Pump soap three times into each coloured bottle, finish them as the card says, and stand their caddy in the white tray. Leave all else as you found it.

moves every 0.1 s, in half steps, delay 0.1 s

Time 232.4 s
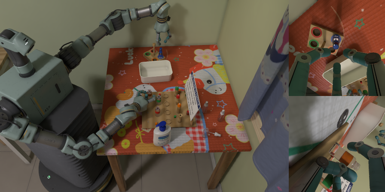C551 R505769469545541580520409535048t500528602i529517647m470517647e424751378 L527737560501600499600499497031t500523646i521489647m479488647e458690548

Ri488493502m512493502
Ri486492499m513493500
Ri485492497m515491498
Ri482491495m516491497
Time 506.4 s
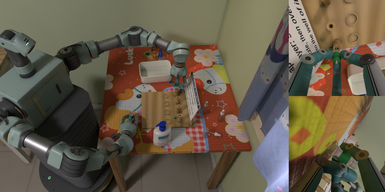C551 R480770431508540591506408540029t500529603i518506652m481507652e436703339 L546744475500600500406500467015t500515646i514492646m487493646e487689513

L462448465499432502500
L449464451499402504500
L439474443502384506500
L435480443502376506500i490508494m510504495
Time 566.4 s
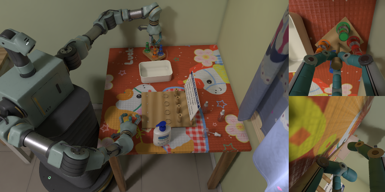C551 R481771432509540591506408540048t500529603i530517647m470517647e436703339 L515743564500600500452500588004t500511644i508496644m491495644e445694556

hold
hold
hold
hold
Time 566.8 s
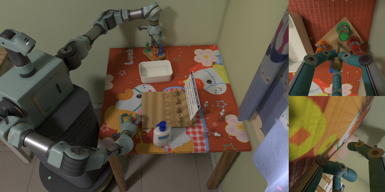C551 R481771432509540591506408540048t500529603i530517647m470517647e436703339 L515743564500600500452500588004t500511644i508496644m491495644e445694556

hold
Lt499486492i485508490m516511489
hold
L498492499
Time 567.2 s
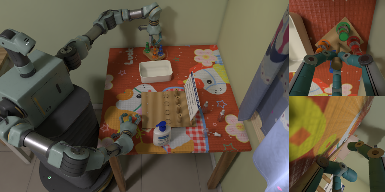C551 R481771432509540591506408540048t500529603i530517647m470517647e436703339 L515743564500600500452500588004t500511644i508496644m490495644e445694556

L498476499
L498456499
L497436497
L497424497
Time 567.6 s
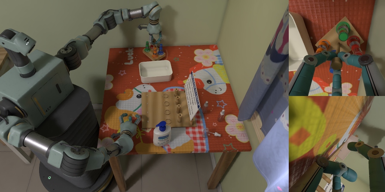C551 R481771432509540591506408540048t500529603i530517647m470517647e436703339 L515741564500600500452500588004t500510644i508495644m490495644e445693556

L497422489500496500500
L497426476500492500500
L497440457499476498500
L498458440499460498500
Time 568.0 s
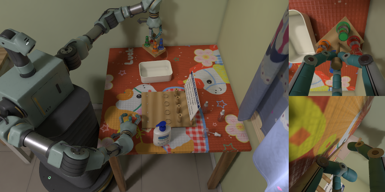C551 R481771432509540591506408540048t500529603i530517647m470517647e436703339 L515727562501600500450500587004t500510644i508495644m490495644e449691554

L499474427498448499500
L500486418498444499500
L499492413497444497500
L499496413497444497500
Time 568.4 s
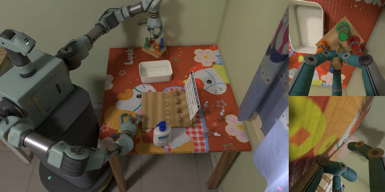C551 R481771432509540591506408540048t500529603i530517647m470517647e436703339 L516724551502600499430502571004t500510644i508495644m490495644e449691554

L499496413497444497500
L499496413495444497500
L499494413495444497500
L499494415495444497500
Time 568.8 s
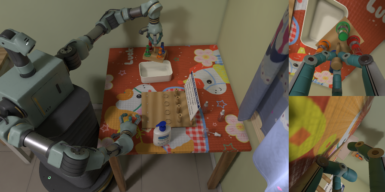C551 R481771432509540591506408540048t500529603i530517647m470517647e436703339 L516724535504600499409504541004t500510644i508495644m490495644e451691552

L500500423496448499500
L499506435496456499500
L497516457498470499500
L497522476
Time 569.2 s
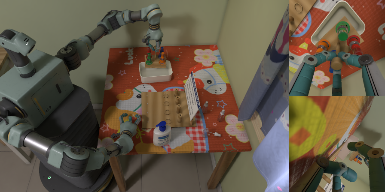C551 R481771432509540591506408540048t500529603i530517647m470517647e436703339 L517725523505600498401505516004t500510644i508495644m490495644e454691551

L497518489
L497508497
hold
Lt499486492i486509490m517511488
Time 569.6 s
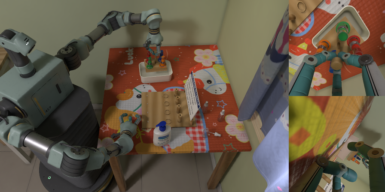C551 R481771432509540591506409540048t500529603i530517647m470517647e436703339 L517728520506600498401506509004t500510644i508495644m490495644e454692551

Lt499486492
Lt499486492
Lt499486492
Lt499486492
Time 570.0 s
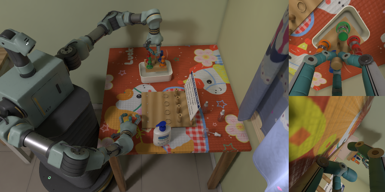C551 R481771432509540591506408540048t500529603i530517647m470517647e436703339 L517728520506600498401506510004t500510644i508496644m490495644e453692551

Lt499486492
Lt499486492
Lt499486492
Lt499486492
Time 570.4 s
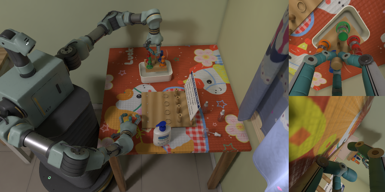C551 R481771432509540591506408540048t500529603i530517647m470517647e436703339 L517728520506600498401506510004t500510644i508496644m490495644e453692551

Lt499486492
Lt499486492
Lt499486492i486509491
Lt499486492
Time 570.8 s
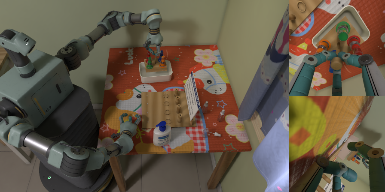C551 R481771432509540591506408540048t500529603i530517647m470517647e436703339 L517728520506600498401506510004t500510644i508496644m490495644e453692551

Lt499486492
Lt499486492
Lt499486491
Lt499486491
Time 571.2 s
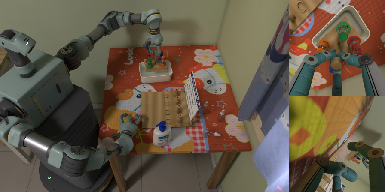C551 R481771432509540591506408540048t500529603i530517647m470517647e436703339 L517728520506600498401506510004t500510644i508496644m490495644e453692551

Lt499486492
Lt499487492m517511487
Lt499487492
Lt498486492
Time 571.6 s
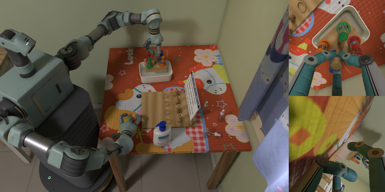C551 R481771432509540591506408540048t500529603i530517647m470517647e436703339 L517728520506600498401506510004t500510644i508496644m490495644e453692551

Lt498486492
Lt498486492
Lt498486492
Lt498486492
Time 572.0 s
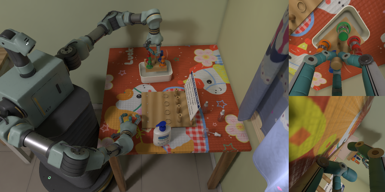C551 R481771432509540591506408540048t500529603i530517647m470517647e436703339 L517728520506600498401506510004t500510644i508496644m491495644e453692551

Lt498486492
Lt498486492
Lt498486492
L498500499t498486492
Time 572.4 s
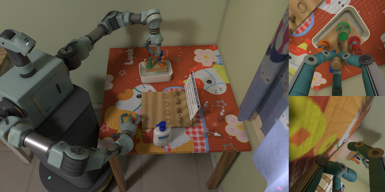C551 R481771432509540591506408540048t500529603i530517647m470517647e436703339 L517728520506600498401506510004t500510644i508496644m491495644e453692551

L497514497t498486492
L497532497500498500500t498486492
L497548497t498486492
L498558499t498486492
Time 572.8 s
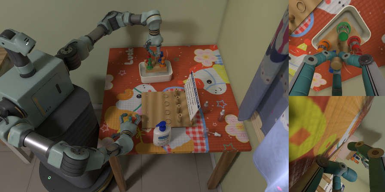C551 R481771432509540591506408540048t500529603i530517647m470517647e436703339 L517732520506600498401506509004t500510644i508496644m491495644e453692552

L498562499t498486492
L496560499t498486492
L496548499t498486492
L496536499t498486492
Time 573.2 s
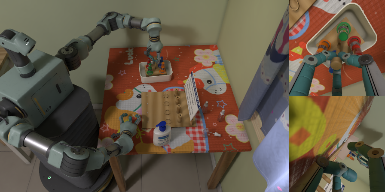C551 R481771432509540591506408540048t500529603i530517647m470517647e436703339 L517743520506600498401506509004t500510644i508496644m491495644e451693553

L498524499t498486492
L498516499t498486492
Lt498486492
Lt498486492
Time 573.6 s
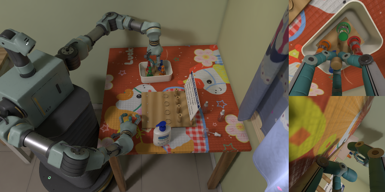C551 R481771432509540591506408540048t500529603i530517647m470517647e436703339 L517748520506600498401506509004t500510644i508496644m491495644e451693553

Lt498486492
Lt498486492
Lt498486492
Lt498486492
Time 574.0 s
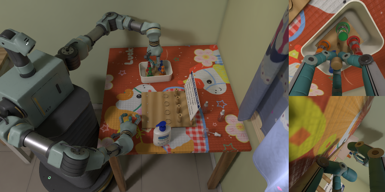C551 R481771432509540591506408540048t500529603i530517647m470517647e436703339 L517748520506600498401506509004t500510644i508496644m491495643e450693553

Lt498486492
Lt498486492
Lt498486492
L498498501t499492496i492505495m510506494
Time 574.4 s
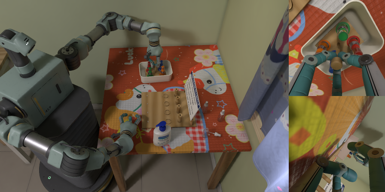C551 R481771432509540591506408540048t500529603i530517647m470517647e436703339 L517748520506600498401506509004t500510644i508496644m491495643e450693553

Lt500499500i499501500m501501500
L498500499t500501500i501499500m499499500
Lt500503500i502499500m498499500
L498500499t500504499i503498499m497498499
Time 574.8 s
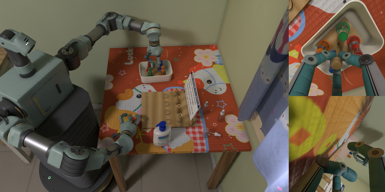C551 R481771432509540591506408540048t500529603i530517647m470517647e436703339 L517748520506600498401506509007t500512645i509495645m489494644e450693553

Lt500508500i508495500m493496500
Lt500508501i509495501m492495501
Lt500507502i508495502m493496502
Lt500504502m496497502
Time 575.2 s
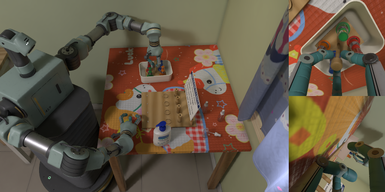C551 R481771432509540591506408540048t500529603i530517647m470517647e436703339 L517749520506600498401506509020t500519645i516491645m484491644e451693553

Lt500503501
L498494501m499499501
L498492501i501499501
L498490499
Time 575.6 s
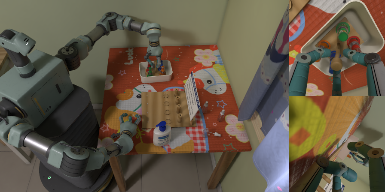C551 R481771432509540591506408540048t500529603i530517647m470517647e436703339 L517749520506600498401506509030t500523646i520489646m480488646e451693553

L496488499
L496482499
L498470499
L498456499
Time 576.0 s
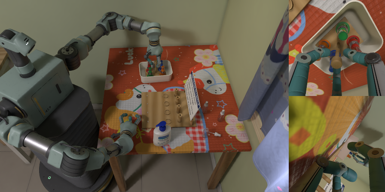C551 R481771432509540591506408540048t500529603i530517647m470517647e436703339 L517747520506600498401506509031t500524646i521488647m480488646e450693553

L498438499
L498428494
L499426484
L502436464493506496500
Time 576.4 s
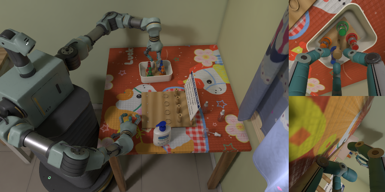C551 R481771432509540591506408540048t500529603i530517647m470517647e436703339 L517737520506600498401506509031t500524646i521488647m480488646e452692552

L503450443475514487500
L505464425460524479500
Re499502504 L505476415448532472500e472508517
L507486400444538467500e472510519
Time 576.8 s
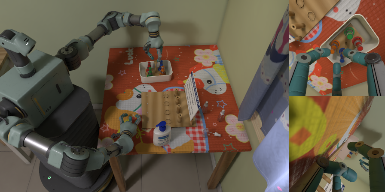C551 R481771432509540591506408540048t500529603i530517647m470517647e436703339 L518730509513598483403516516031t500524646i521488647m480488646e451692553

L510492380441544466500e483512512
L513494364441548464500
L515496357443554463500
L517496355445558462500
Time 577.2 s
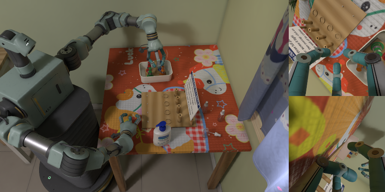C551 R481771432509540591506409540048t500529603i530517647m470517647e436703339 L520728492521585452412538530031t500524646i521488647m480488646e448693554

L517496355449562461500
L519496356450564461500e572502453
Re504500505 L521496356456566459500e589498435
L521496356460568458500
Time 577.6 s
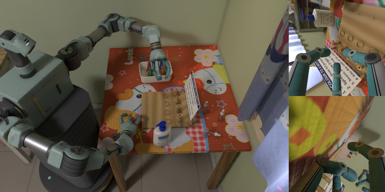C551 R481771432509540591506408540048t500529603i530517647m470517647e436703339 L524727463512559420441569542031t500524646i521488647m480488646e459694547

L520494354466570458500
L519494350471570459500
L519496344476568461500
L516498347480564462500
